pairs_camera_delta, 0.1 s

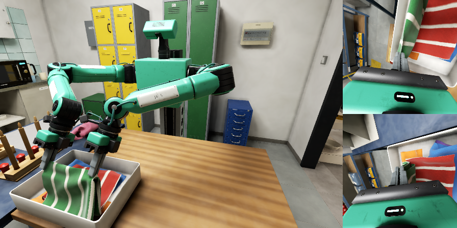R -435 178 561, -34 94 -6, 24 15 96, 3. L -241 179 501, -33 94 -8, 23 16 96, 2. Base. Camera 516, 0 -93 -38

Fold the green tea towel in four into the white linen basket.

R: position x=+3 y=+3 z=+13 rotation rx=+0.0 ry=-0.5 rz=-0.3 grip=-3 | L: position x=+3 y=+2 z=+13 rotation rx=+0.2 ry=-0.2 rz=-0.2 grip=-2 | base forward=+0 left=+0 turn_left=+0.0
